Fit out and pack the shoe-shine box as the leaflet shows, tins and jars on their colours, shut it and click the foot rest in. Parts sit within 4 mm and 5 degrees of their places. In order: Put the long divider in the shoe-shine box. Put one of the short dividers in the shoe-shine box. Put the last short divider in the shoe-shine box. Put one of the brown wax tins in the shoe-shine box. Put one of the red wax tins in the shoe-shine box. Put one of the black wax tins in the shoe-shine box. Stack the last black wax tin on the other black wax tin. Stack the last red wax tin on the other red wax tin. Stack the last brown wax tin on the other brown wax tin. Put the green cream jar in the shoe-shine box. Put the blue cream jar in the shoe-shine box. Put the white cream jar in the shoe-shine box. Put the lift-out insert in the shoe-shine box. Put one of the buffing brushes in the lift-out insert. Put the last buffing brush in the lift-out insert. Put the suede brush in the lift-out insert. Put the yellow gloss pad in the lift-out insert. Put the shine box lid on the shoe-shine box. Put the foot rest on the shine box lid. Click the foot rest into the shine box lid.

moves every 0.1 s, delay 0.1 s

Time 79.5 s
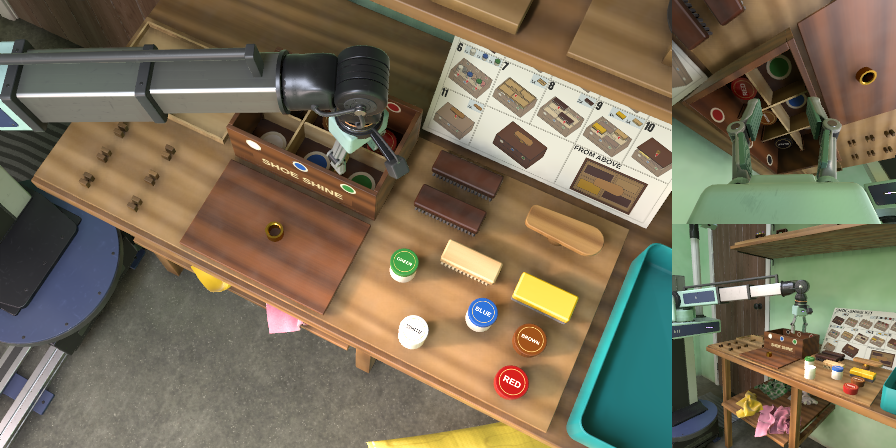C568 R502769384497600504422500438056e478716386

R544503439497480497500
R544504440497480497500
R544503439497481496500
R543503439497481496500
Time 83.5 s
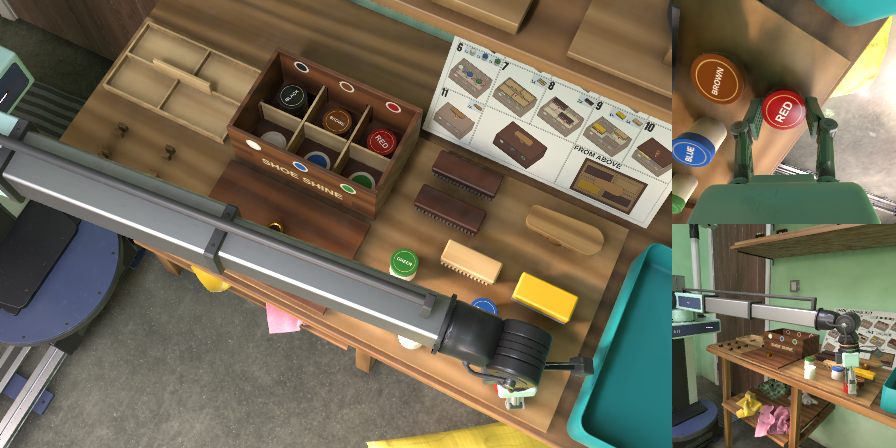C568 R559799301515599500502499400050e528743311

R495464511500499500500
R489457523500498500500
R482462539500496500500
R476471551500495500500
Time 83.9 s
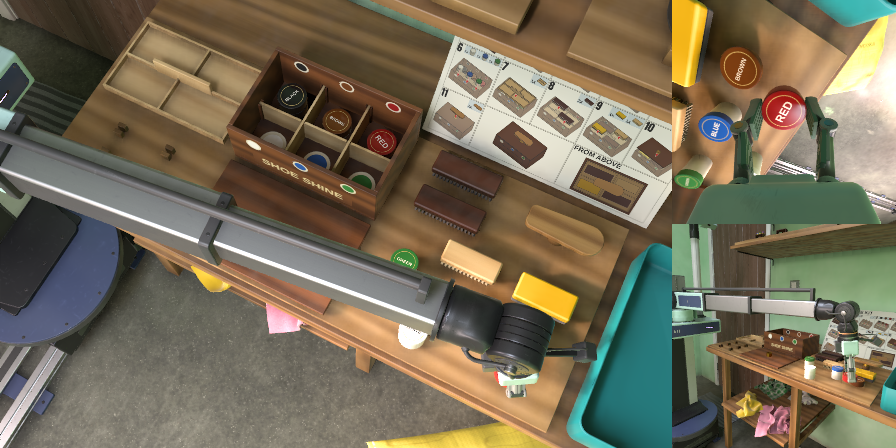C568 R557788305515599500504499400050e526734313

R472480559500494500500
R470485562500494501500
R470485562500494500500
R470485562501494500500
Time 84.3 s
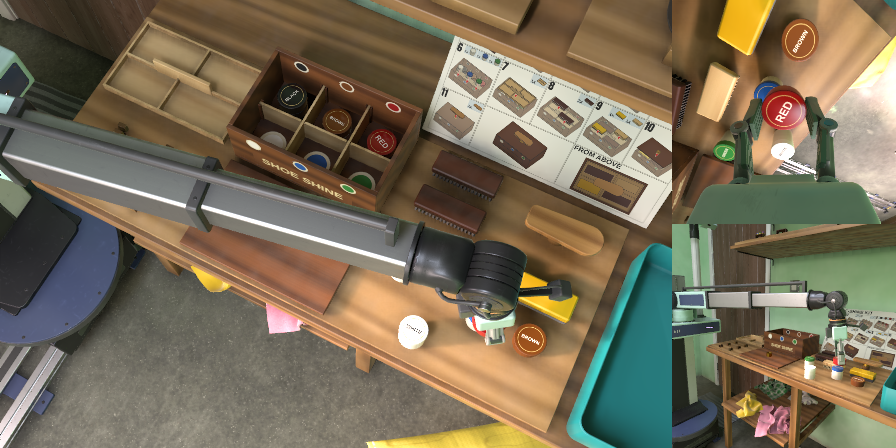C568 R550782322515599501509499400050e518727330

R470486562501494500500
R470486562501494501500
R470486563500494501500
R470486563500494500500
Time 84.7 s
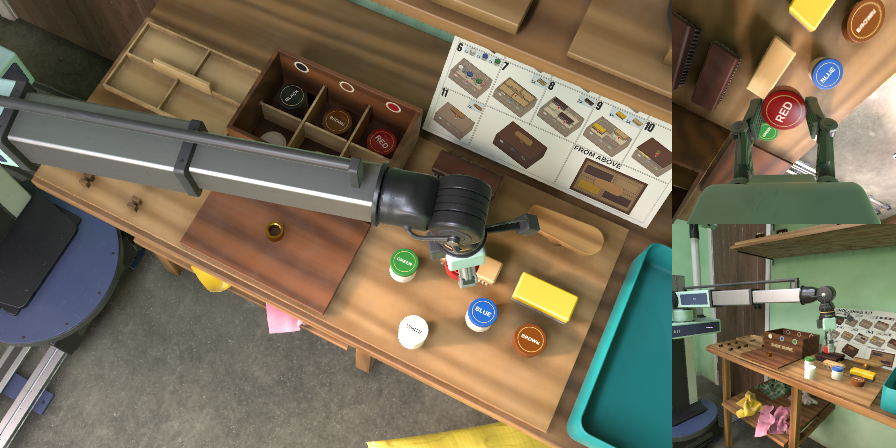C568 R539776346514599502517500401050e508722348

R470486563500494500500
R470486562500494500500
R470486562500494500500
R470487563500494500500
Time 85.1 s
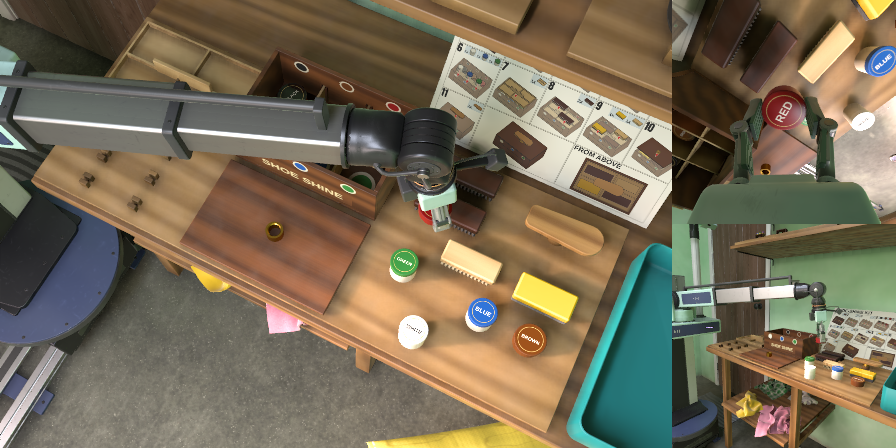C568 R530772367514599503524499403050e498718367

R470489563501494500500
R470492563501494500500
R471497562501494501500
R472502558500495501500
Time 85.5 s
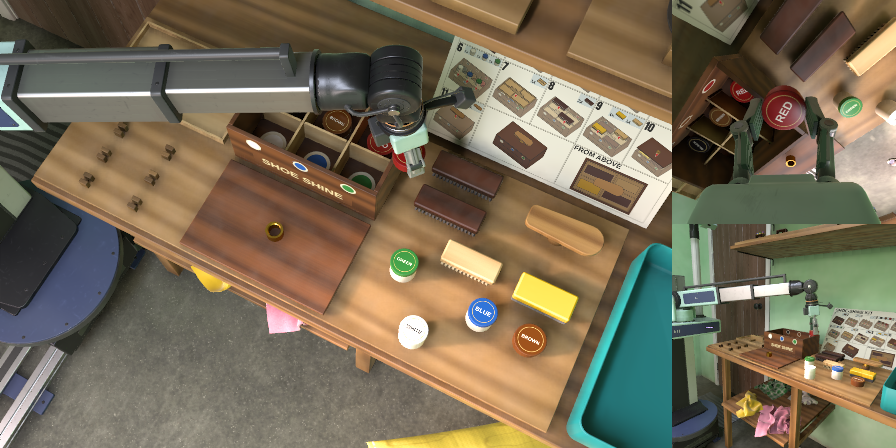C568 R520768388514599504530499405050e489715386

R477504548500496500500
R483505535500497500500
R490503521
hold
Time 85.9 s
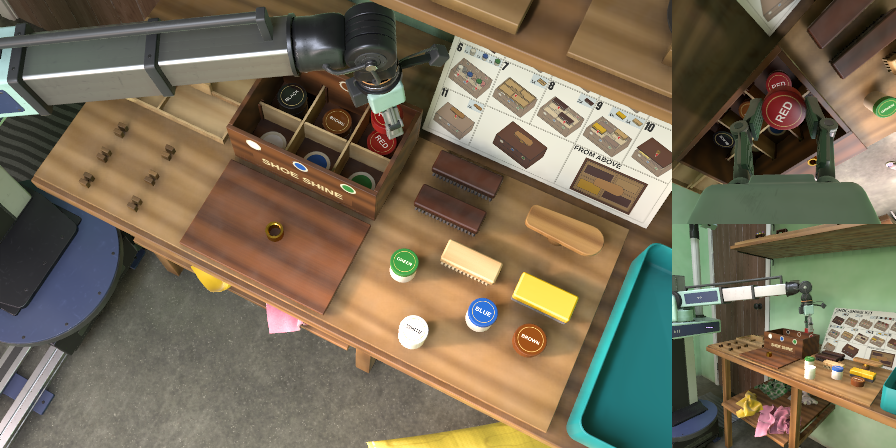C568 R513769404514599504535499406050e481716401

hold
hold
hold
R500506500
R499513501501499500500
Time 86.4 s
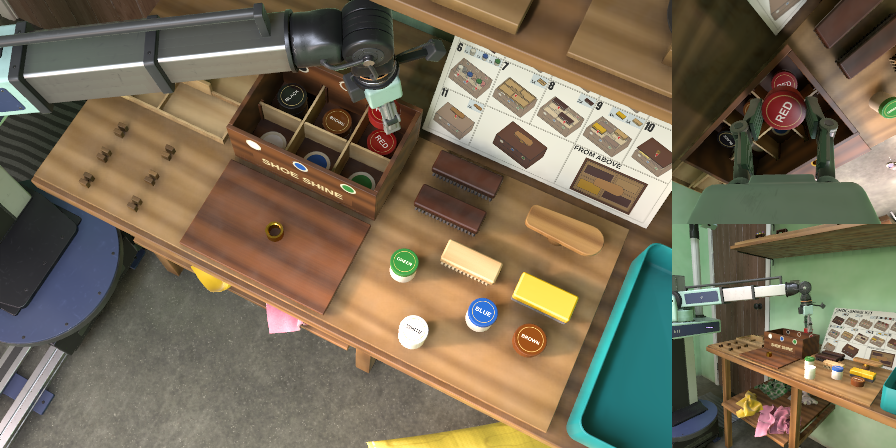C568 R513769405514599505535500406050e480716403

R499522501
R500528501
R500530500
R500531500
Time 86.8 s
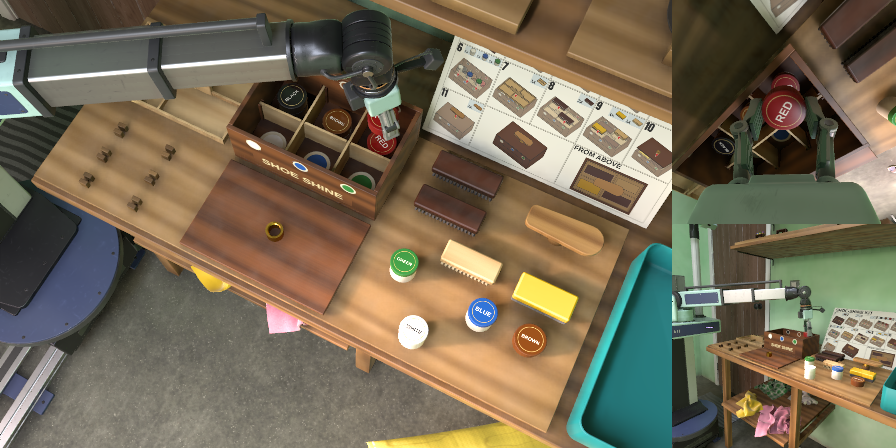C568 R512777405513599506536500407050e480722402

R500531500
R500530500
R500528500
R500523500
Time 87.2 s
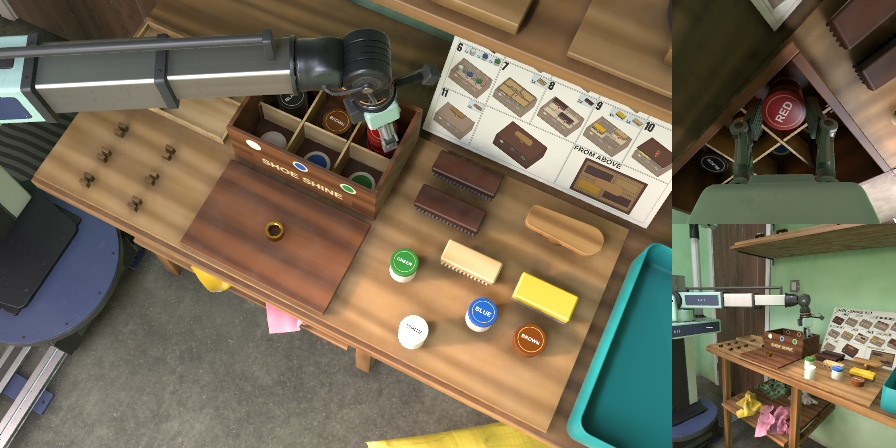C568 R513787405513599506536500407050e480731402

R499515500
hold
hold
R500501500
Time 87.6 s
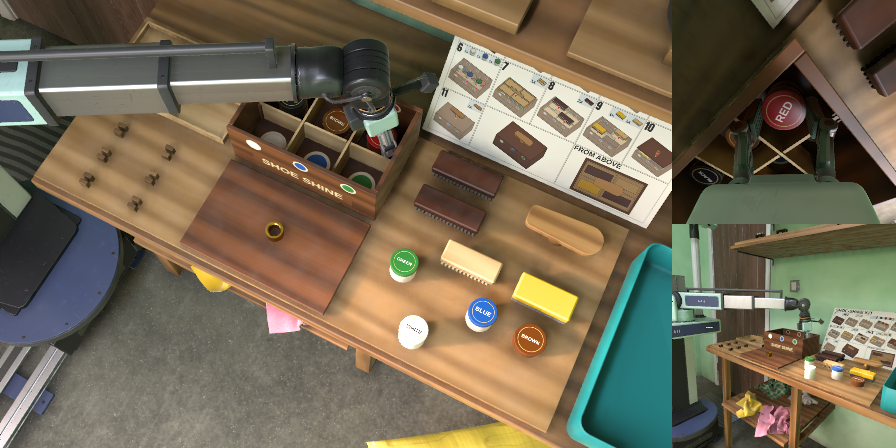C568 R512792405514599505536500407050e480736402

hold
hold
R500501500500500500510
R500501500500500500505
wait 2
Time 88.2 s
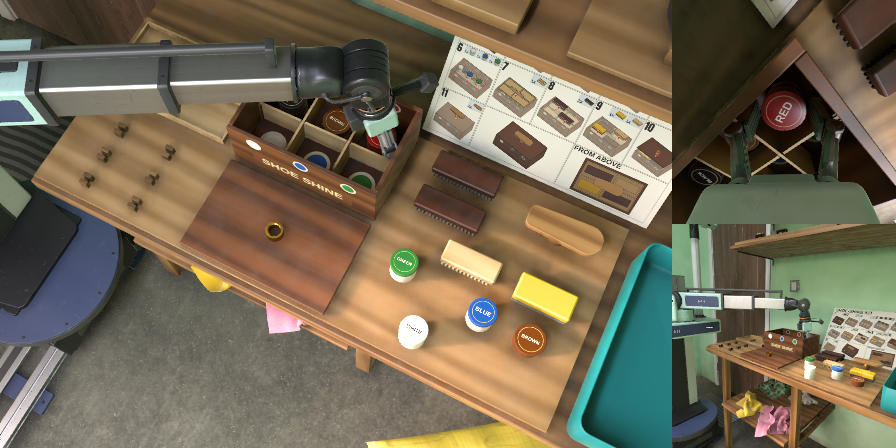C568 R512792405514599505536500407058e480736402

hold
hold
R500495500
R500486500
R501471500
